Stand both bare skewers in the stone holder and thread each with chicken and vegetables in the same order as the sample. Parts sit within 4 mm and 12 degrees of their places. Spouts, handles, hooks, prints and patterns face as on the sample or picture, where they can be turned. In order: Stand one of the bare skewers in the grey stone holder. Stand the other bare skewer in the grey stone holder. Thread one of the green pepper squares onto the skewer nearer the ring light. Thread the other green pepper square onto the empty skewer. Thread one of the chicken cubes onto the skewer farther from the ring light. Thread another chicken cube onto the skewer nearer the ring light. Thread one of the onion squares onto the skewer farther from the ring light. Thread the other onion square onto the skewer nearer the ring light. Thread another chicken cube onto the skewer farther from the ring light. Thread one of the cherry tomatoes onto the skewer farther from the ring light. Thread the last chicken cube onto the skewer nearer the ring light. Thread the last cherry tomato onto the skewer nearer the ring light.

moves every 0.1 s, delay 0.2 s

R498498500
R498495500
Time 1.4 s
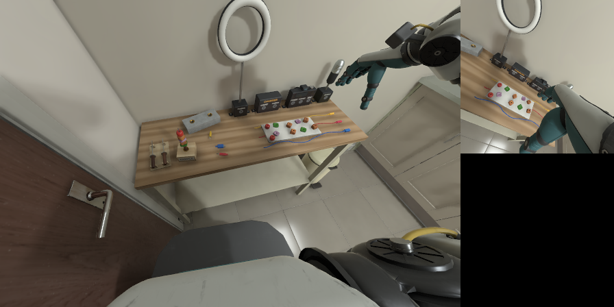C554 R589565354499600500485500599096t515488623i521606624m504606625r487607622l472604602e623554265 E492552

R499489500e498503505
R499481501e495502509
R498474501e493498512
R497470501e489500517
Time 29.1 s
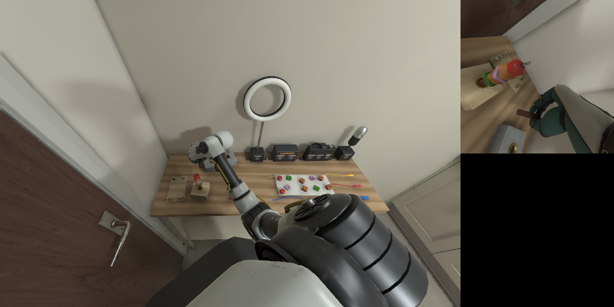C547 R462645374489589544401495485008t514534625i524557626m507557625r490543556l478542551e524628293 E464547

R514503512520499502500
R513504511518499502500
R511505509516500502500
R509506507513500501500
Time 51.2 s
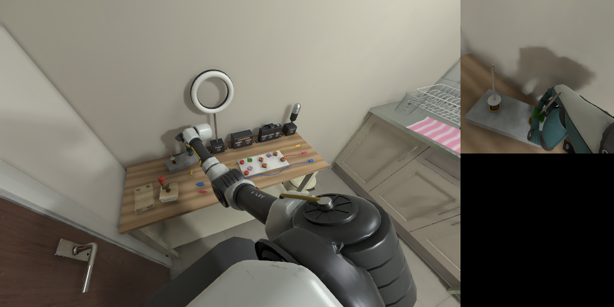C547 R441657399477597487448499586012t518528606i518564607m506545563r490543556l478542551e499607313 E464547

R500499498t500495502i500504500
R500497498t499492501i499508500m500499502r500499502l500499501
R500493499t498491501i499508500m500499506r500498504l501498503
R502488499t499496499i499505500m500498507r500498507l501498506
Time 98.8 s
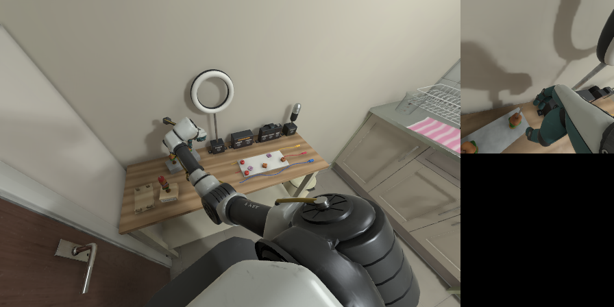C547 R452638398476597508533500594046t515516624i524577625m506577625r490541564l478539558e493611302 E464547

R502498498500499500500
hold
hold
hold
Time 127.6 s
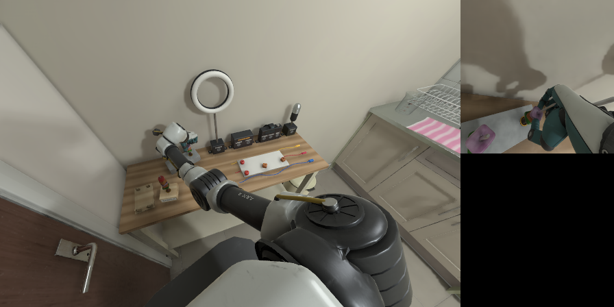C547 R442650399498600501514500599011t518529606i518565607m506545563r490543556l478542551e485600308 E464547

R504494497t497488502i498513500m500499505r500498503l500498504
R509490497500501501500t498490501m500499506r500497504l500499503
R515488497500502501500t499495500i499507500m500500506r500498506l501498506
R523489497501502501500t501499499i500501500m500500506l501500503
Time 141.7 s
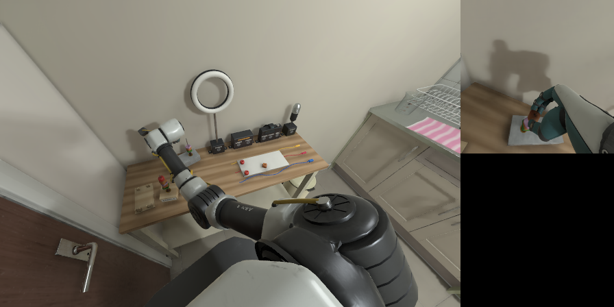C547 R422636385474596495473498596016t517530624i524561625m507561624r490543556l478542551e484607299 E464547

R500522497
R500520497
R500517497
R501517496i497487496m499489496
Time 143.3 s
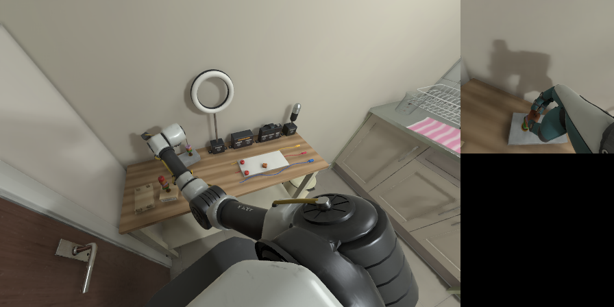C547 R423642385474596494473499596019t517529624i524563626m506562624r490543556l478542551e485608298 E464547

R501492498t498492501i500509500m500509501r500499503l500499503
R505489498t498496501i500505500m500505501r500498506l501498506
R510487498501499500500r500499504
R517487497501499499500r500500504l500500503
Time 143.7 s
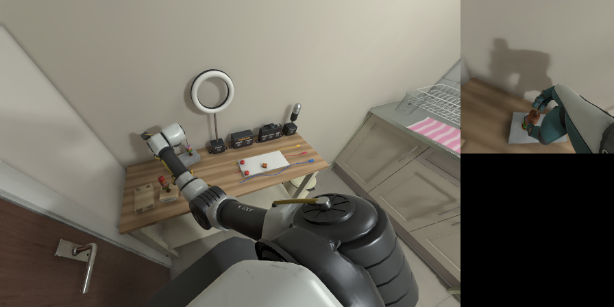C547 R423641384475597493473500596037t516521624i523573625m506572625r490542559l478540553e485608298 E464547

R523488495501498498500r500500502l500500502
R531489494501498498500r500500502l500500502
R538492494501497498500
R545497493502496497500r500500502
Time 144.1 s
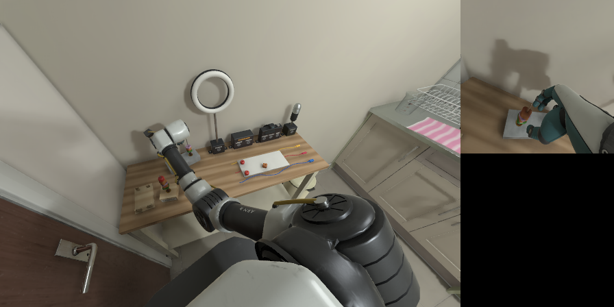C547 R428637384476597494472499596038t515520625i523574626m506573625r490541563l478539557e488611297 E464547

R550503492502495497500r500499501
R553509492502495497500r500499501
R555513492502495497500
R554515492501495497500
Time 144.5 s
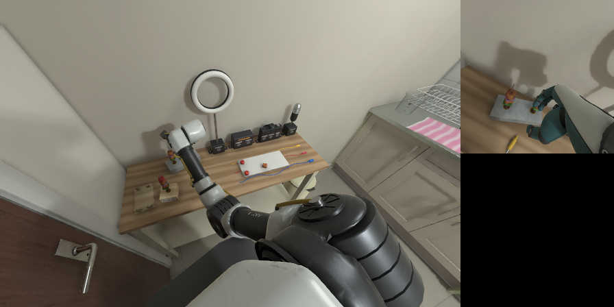C547 R447636381480598496466497594038t515520625i523574626m506573625r490541565l478539559e499619295 E464547

R554516492501494497500
R554516492501494496500
R554516491502494496500
R555515490502494496500
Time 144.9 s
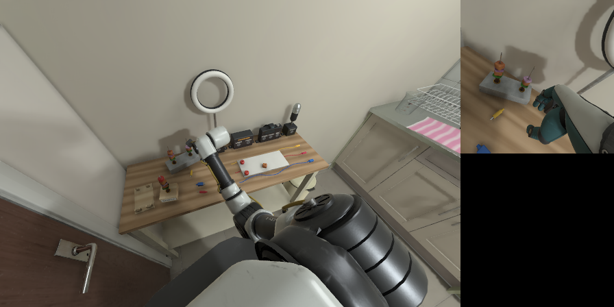C547 R469642379484599496459497591038t515520625i523574626m506573625r490540566l478539559e520627293 E464547

R555514490502494496500
R554514490501494496500
R551514490501494496500
R547513491501495496500
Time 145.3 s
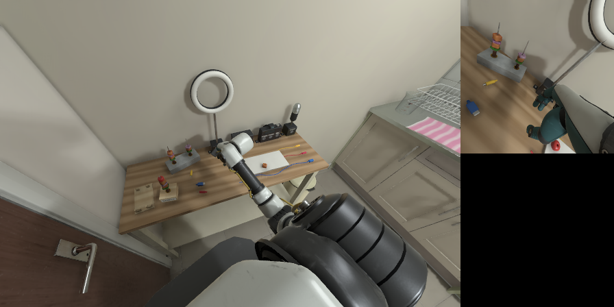C547 R492649376490599498452497587038t515520625i523574626m506573625r490540566l478539559e549628291 E464547

R540511492501495496500
R532508494500496496500
R525506495500497497500
R517504497500498498500
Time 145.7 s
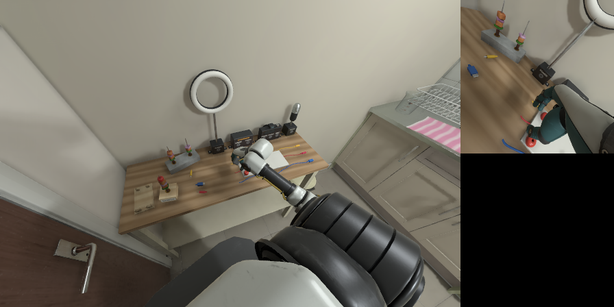C547 R509654373495600499446498584038t515520625i523574626m506573625r490540566l478539559e577616290 E464547

R511503498
R505501499500499499500
hold
hold
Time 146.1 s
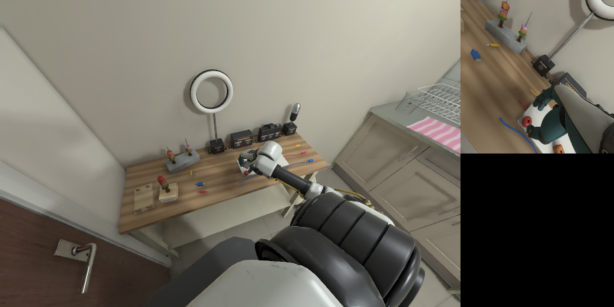C547 R520657371498600499442500582038t515520625i523574626m506573625r490540566l478539559e587607291 E464547

hold
hold
R499499500
R498500501
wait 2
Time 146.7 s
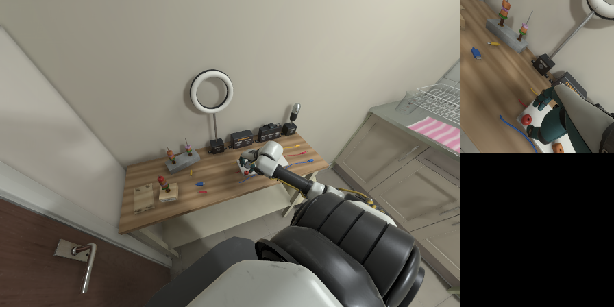C547 R520657371499600499442500581038t515520625i523574626m506573625r490540566l478539559e588606291 E464547

hold
R499501499
R500504499
R500509499
R500512499t500506500i500495500m500495500
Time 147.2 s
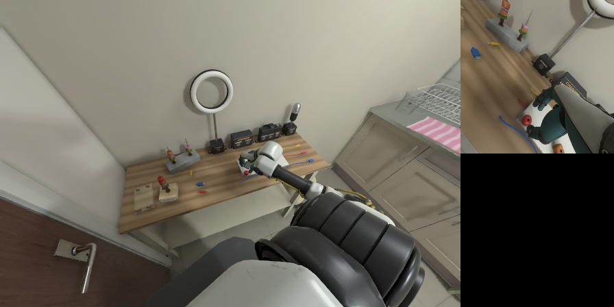C547 R520658371499600499442500581038t515520625i523574626m506573625r490540566l478539559e587607291 E464547

R499514499
R499514500t500506500i500494500m500495500
R499511500t500505500i500494500m500495500
R499506500t500505500i500494500m500495500
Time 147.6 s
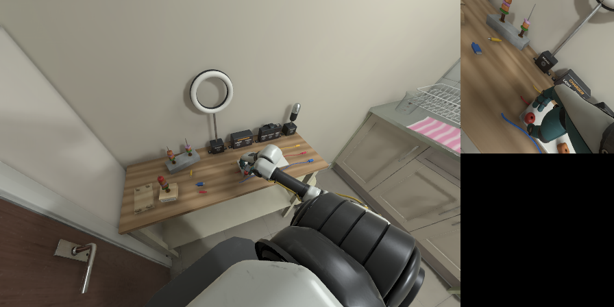C547 R521662371499600499442500581033t515523625i523571626m506571625r490540566l478539559e584611289 E464547

R499502500t500505500i500494500m500495500
Rt500500499i500499500m500495500
Rt500504499i500497499m500499499
Rt501512497i500495498m500497498r500500498l501500499
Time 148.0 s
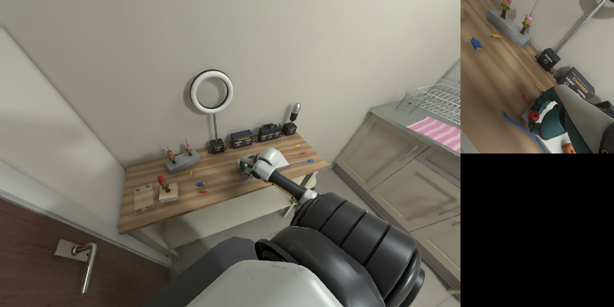C547 R521666371499600499442500581021t515529625i523564626m506564626r490540566l478539559e582613287 E464547

Rt502518495i499492497m500495497r500500497l501500497
Rt501514496i499494498m500495498r500500497
Ri499493498r500500497l501500497
R499498499r500500497
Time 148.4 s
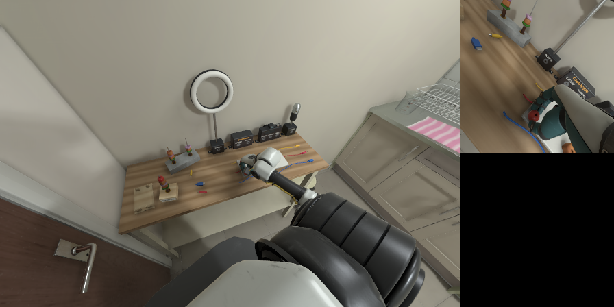C547 R521666371499600499442500581018t515530624i524563625m506563625r490540564l479539558e582613287 E464547

R499495499m500494498r500500497l500500498
R496490500t502513496r500500497l500500498
R490486502l500501498
R482482503501499501500r500501497l500501498
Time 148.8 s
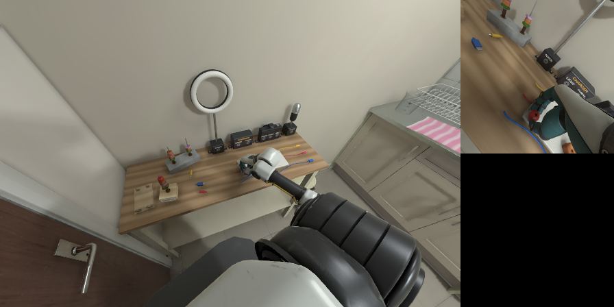C547 R521666371499600499442500581017t515531624i524563625m506563625r490540561l479539555e583613287 E464547

R475478504501498501500
R466475506500497501500
R458474507500496500500i498492498r499501499l500501499
R451474508500496500500
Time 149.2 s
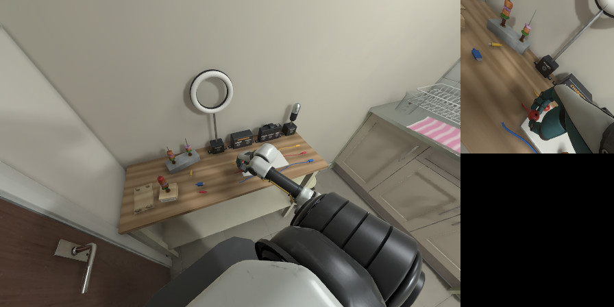C547 R515660372498600500441499581017t515531624i524564625m506563625r490541557l479540552e579615289 E464547

R448474509500496500500
R446475509500496501500r500502499l500501499
R446476509500496500500
R446476508500496500500
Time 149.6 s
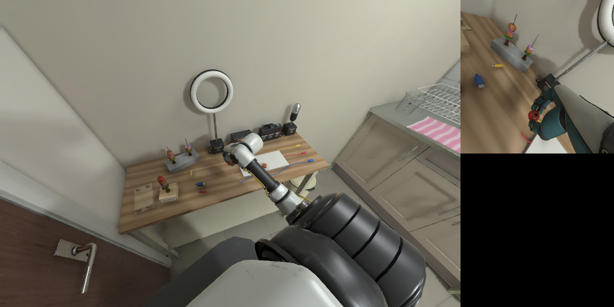C547 R496649375497600499436499577017t515531624i524564626m506563625r490541556l478541551e555625294 E464547

R446474508500495500500
R448474507500495500500
R448473506501496500500
R449472505501496500500t502514496i499491497
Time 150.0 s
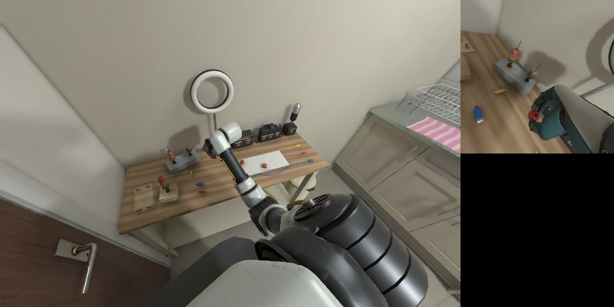C547 R475640379497600499432499573017t515531624i524564626m506563625r490543556l478542551e526625299 E464547

R448471504500496500500
R448473504500495499500
R447478504500495499500t502515495m499493497
R449484504501496499500
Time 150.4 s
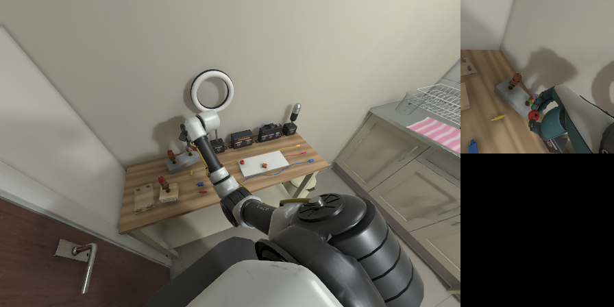C547 R454630382497600499427499569017t515531624i524563625m506563625r490543556l478542551e504617303 E464547

R453491503501497500500t502516495i498491497
R459496502501497500500
R468500501500497500500
R477502501
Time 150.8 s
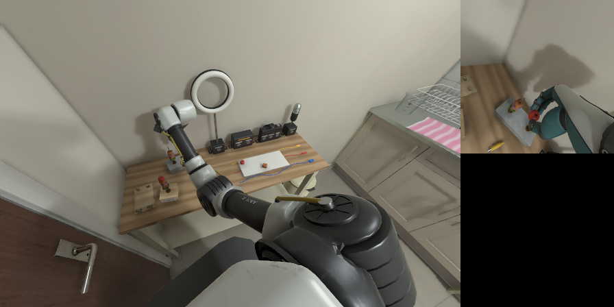C547 R436624383499600498424500564017t515531624i524563625m506562625r490543556l478542551e488605306 E464547

R485503500501499500500
R493502499
hold
hold
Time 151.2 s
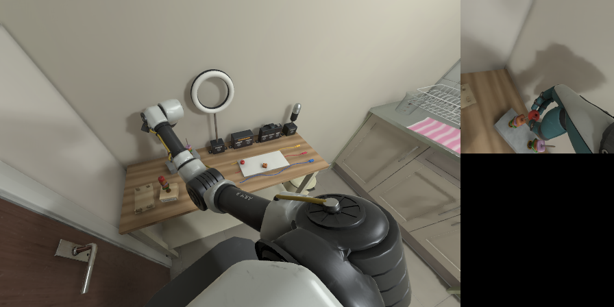C547 R423625384500600498421501562017t515531624i523563625m506562625r490543556l478542551e483598307 E464547

hold
hold
R500498498
hold
R500498497
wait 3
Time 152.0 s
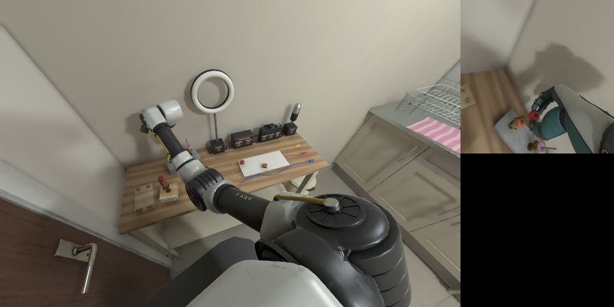C547 R423625384499600499421500562017t515531624i523563625m505562625r490543556l478542551e483599307 E464547

R500499499t501519494i498489497m500492497
R500500499t501520493i498488496
R500503499
R500506498
R500507498
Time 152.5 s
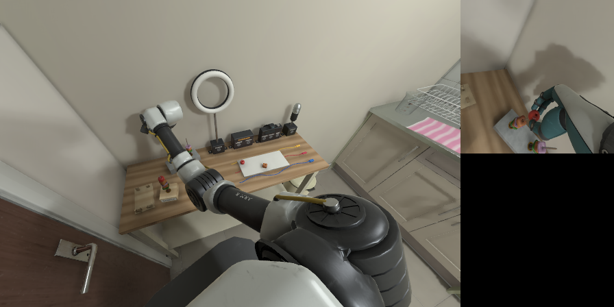C547 R423625384499600499421500562016t515531624i523563625m506562625r490543556l478542551e483599307 E464547

R500507498
R500506499
R501506498499500500500
hold
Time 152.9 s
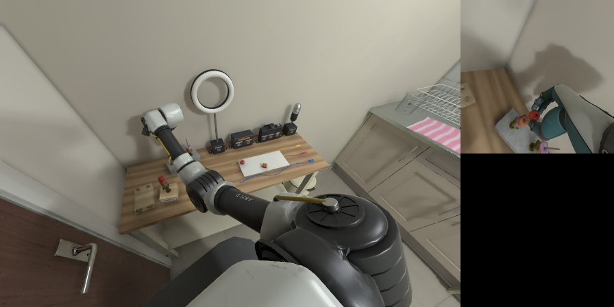C547 R422628384499600499421500562016t514532624i523563625m506562625r490543556l478542551e483600306 E464547

hold
hold
R500504498t503521493i499488496m500491496
R500506497
R500508497
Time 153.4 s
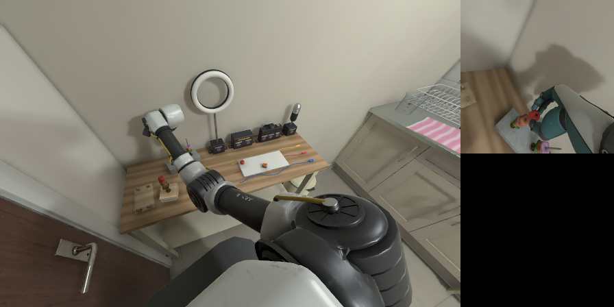C547 R422629385499600499421500562016t514532624i523563625m506562625r490543556l478542551e483600307 E464547

R499508496
R500507497
R500506497
hold
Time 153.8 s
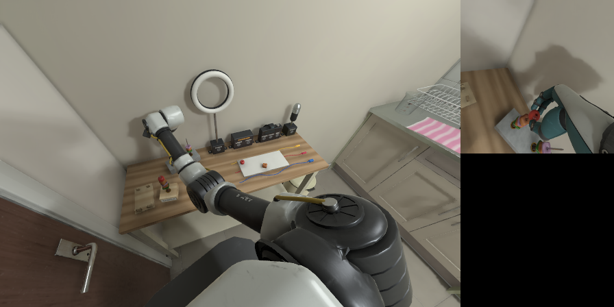C547 R422630384499600499421500562016t515532624i524563625m506562624r490543556l478542551e483600306 E464547

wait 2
R501506498
R501509498
R502514498
R502517498
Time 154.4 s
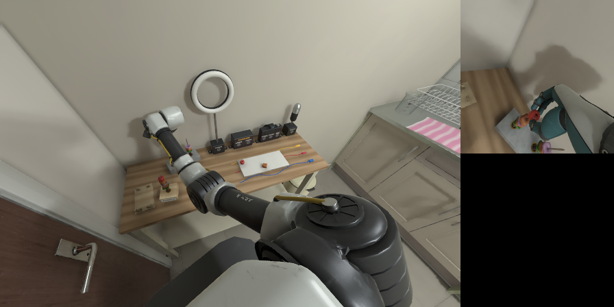C547 R422630384499600499421500562016t515532624i524563625m506562624r490543556l478542551e483600306 E464547

R501519498
R501518498
R501515498
R501511497
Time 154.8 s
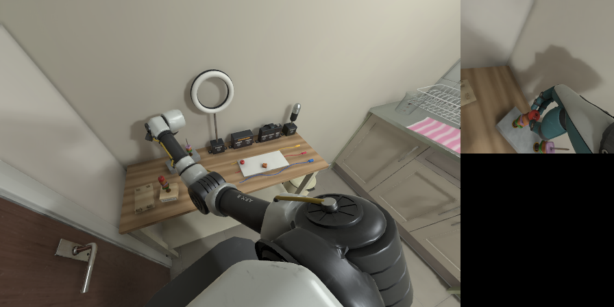C547 R422635385499600499421500562016t515532624i524562625m506562624r490543556l478542551e484601306 E464547

R501508497
Rt504520493i497488496m500492497
hold
hold
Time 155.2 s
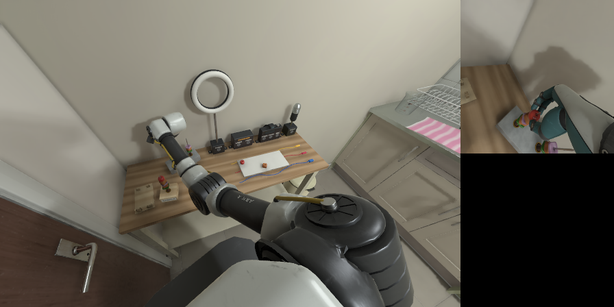C547 R422637385498600499421499562016t515532624i524562625m506562624r490543556l478542551e484602306 E464547

R501506498t502510497i499494498m500496499
R501505498t499500500i501500500m500499500
R500503498t500498500i501502500m500502500
R500502498t500497500i500504500m500504500
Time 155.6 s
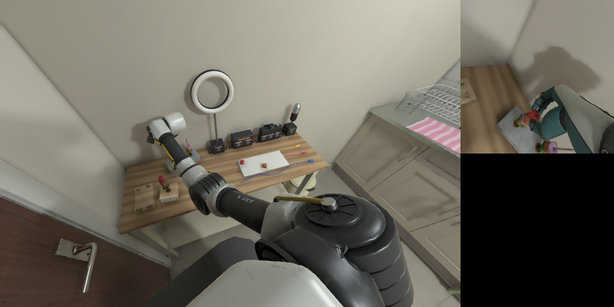C547 R422637385498600499421499562016t515531624i523563625m506562624r490543556l478542551e484602306 E464547

R501497499t500492500i500509500m500510500r500499502l500499501
R503493500t500491500i500509500m500510501r500496504l501497503
R507489501t500494500i500506500m500506501r500499505l500499504
R513487502500502501500i500501500r500499503l500500505
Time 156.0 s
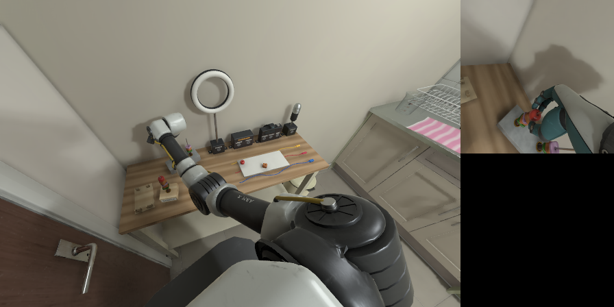C547 R423638384499600498421501562026t515526624i524568625m506567624r490543556l478542551e485602305 E464547

R521484503500503501500r500501505l501499505
R530484502499505502500
R540485500498507502500l501499503
R547489497498508502500r500500502
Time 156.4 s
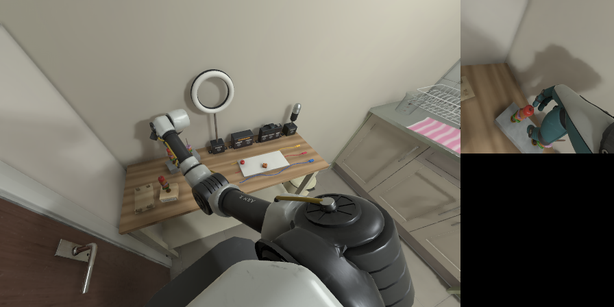C547 R427634386498600498422500563038t515520624i524573625m506573625r490541561l478540556e487604306 E464547

R552493496498509503500
R556498494498511503500r500499501
R558502494497512503500r500499501
R558505495497512503500
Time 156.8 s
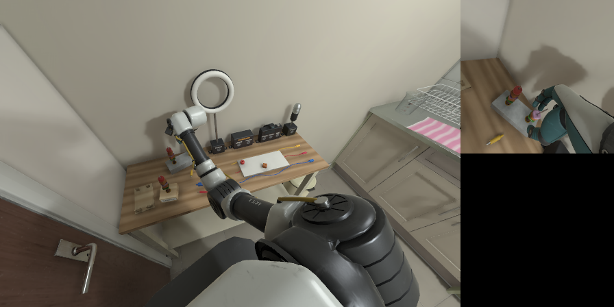C547 R446629386494600497430498572038t515520624i524573625m506573625r490541565l479539559e499612306 E464547

R557507497497512502500
R557509497497513502500
R557509497498513502500
R557509496498514501500
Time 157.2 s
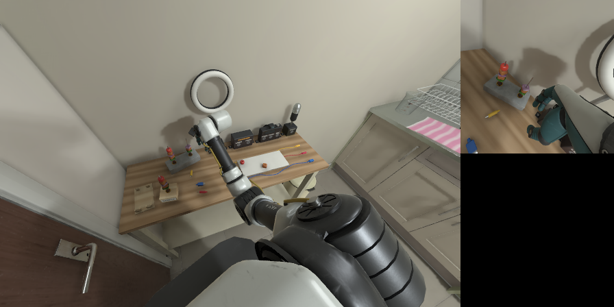C547 R469632384489599494444499582038t515520624i524573625m506573625r490540566l479539560e520621305 E464547

R558509496498514500500
R558509496499515500500
R556510495499515499500
R555512495499516499500
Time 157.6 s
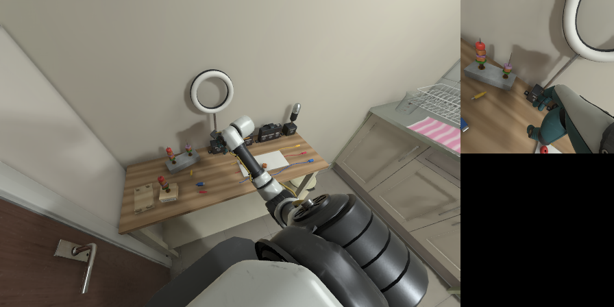C547 R493636384486599494461500592038t515520624i524573625m506573625r490540566l479539560e548622303 E464547

R553514496499517498500
R552516498499518497500
R549518499500519496500
R546520500500519495500
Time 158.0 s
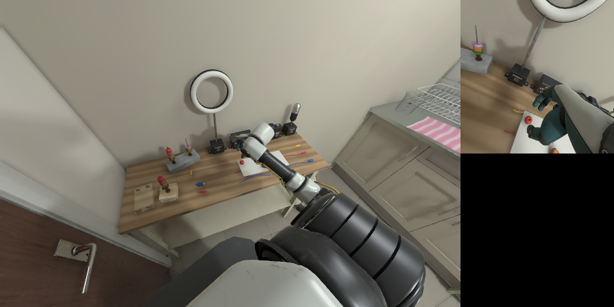C547 R515642382486599496482502598038t515520624i524573625m506573625r490540566l479539560e576612299 E464547

R542520500501518494500
R537519501501517494500
R529517501501514495500
R522514501500512496500
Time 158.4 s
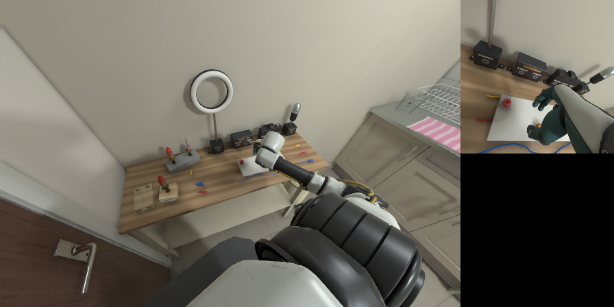C547 R533649383491600498505502600038t515520624i524573625m506573625r490540566l479539560e589602296 E464547

R514510501500508497500
R508506501500505498500
R504503500
R501500499500501499500
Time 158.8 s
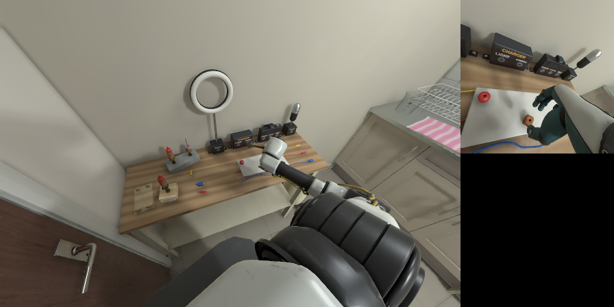C547 R545656383497600500525501597038t515520624i524573625m506573625r490540566l479539560e588604293 E464547

hold
hold
R498498500
R498500500
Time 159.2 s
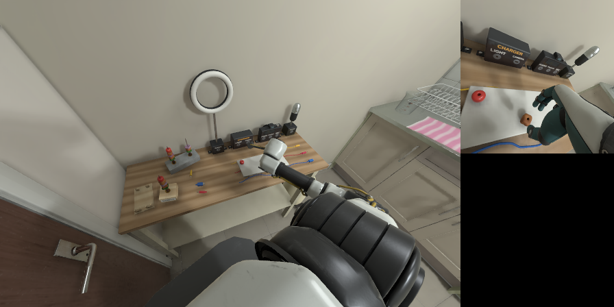C547 R547657383498600500527500596038t515520624i524573625m506573625r490540566l479539560e588605293 E464547

R499502500500501500500
R499506499501502500500
R499510499501502500500
R499514499500502500500t500504500i500496500m500495500
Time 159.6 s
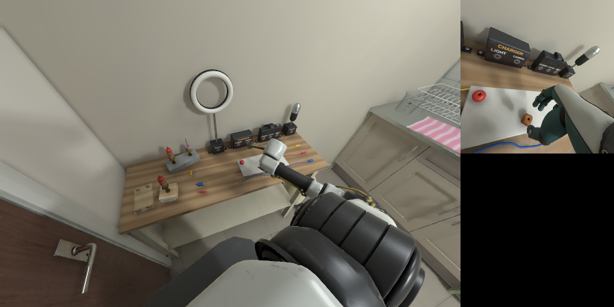C547 R547658383498600500528500596038t515520624i524573625m506573625r490540566l479539560e587606293 E464547

R499515499500502500500
R499513499t500504500i500496500m501495500
R499508500t500503500i500496500m501495500
R499504500t500503500i500496500m500495500
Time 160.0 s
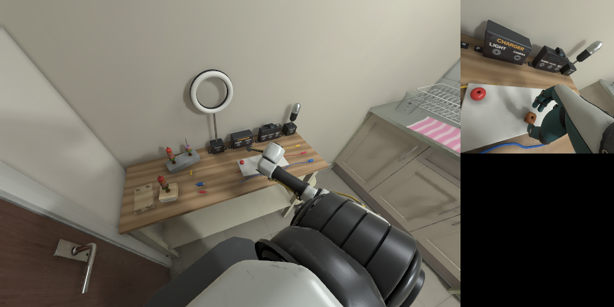C547 R547663383498600501531500595032t515523624i524570625m506569625r490540566l479539560e583611290 E464547

Rt500503500i500496500m500495500
Rt500504500i500496500m500495500
R499499499t500499500i500496500m500500499
Ri500496500m500500499
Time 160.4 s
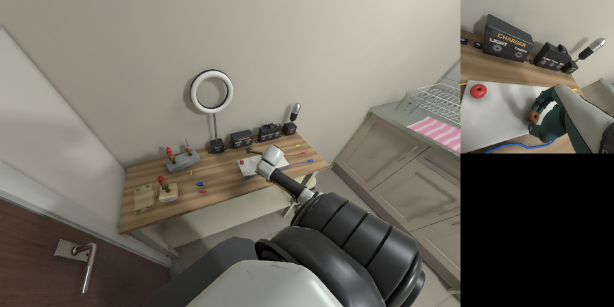C547 R547666383498600501531500595024t515526624i524565625m506564626r490540566l479539560e581613289 E464547

Ri500495500
Rt501505500i499500500m500498500
Rt501512498i499498499m500495499r500500498l500500498
Rt502515497i499497498m499494498r500500497l501500497
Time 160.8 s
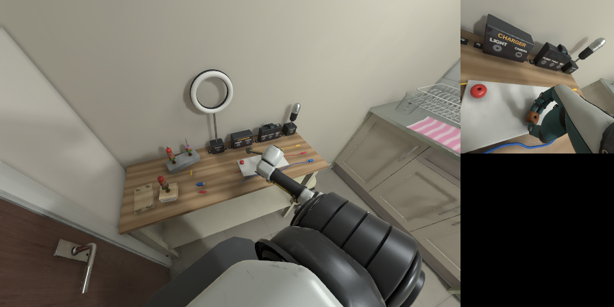C547 R547666383498600501531500595023t515524624i524561625m507563625r490540566l479539560e581613289 E464547

R499499500t501512497i499495498r500500497
R499499501t501512497i499493498m500493497r500500497l501501497
Rr500500497
Rr500500497l500500498
